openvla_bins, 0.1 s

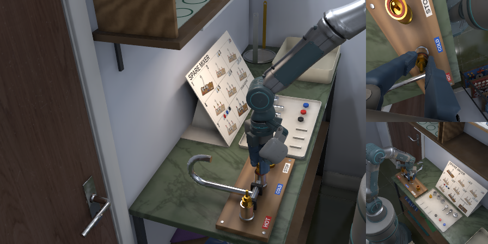R 240 138 1275, 12 86 49, 46 40 -80, 24. Base. Camera 924, -8 -83 -55

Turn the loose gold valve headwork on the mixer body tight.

126 128 128 132 164 151 0 128 128 128
